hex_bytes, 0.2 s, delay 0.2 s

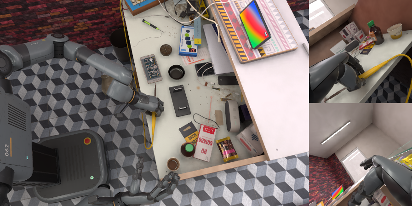R -2 719 50, 44 -8 89, 79 -43 -43, 96, tips 17 -13 122, 29 106 124, 6 107 125, -18 107 121. L -11 1010 310, 21 97 -9, -97 21 8, 12, tips 17 -32 123, 25 -59 124, 6 -61 124, -14 -62 120. Camera 1033, -1 94 34, 100 1 0

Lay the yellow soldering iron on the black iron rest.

80080080180080080000080080080080080080080080080080080080079C6EC75588D797799FFF800800800800800800800800800800800800
